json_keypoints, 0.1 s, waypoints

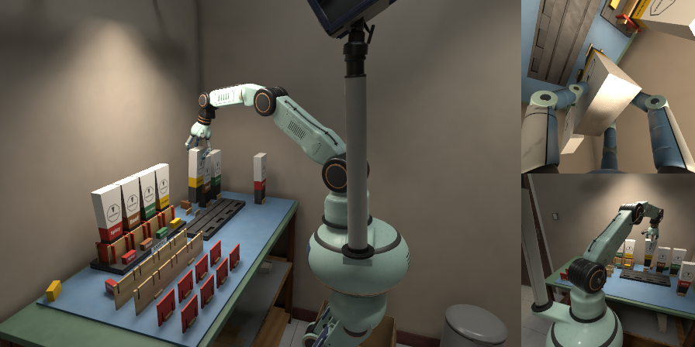R 678 -250 314, 32 0 -95, 95 0 32, 37, tips 0 -40 147, 14 13 144, -15 13 144. Base. Camera -99 1122 693, 31 -91 -29, -95 -32 1
{"arm": {"points": [640.1, -249.8, 428.2, 651.2, -249.8, 305.4, 704.9, -249.7, 323.4], "thumb": [0.0, -39.6, 146.8], "index": [14.4, 13.1, 143.6], "middle": [-14.8, 13.2, 143.6]}, "base": [0.0, 0.0, 0.000]}

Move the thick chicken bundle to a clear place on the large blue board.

{"arm": {"points": [603.0, -270.9, 429.5, 621.4, -270.9, 309.0, 661.9, -270.9, 322.8], "thumb": [0.0, -23.5, 142.7], "index": [8.9, 5.3, 140.3], "middle": [-9.2, 5.2, 140.3]}, "base": [-0.6, -0.1, 0.000]}
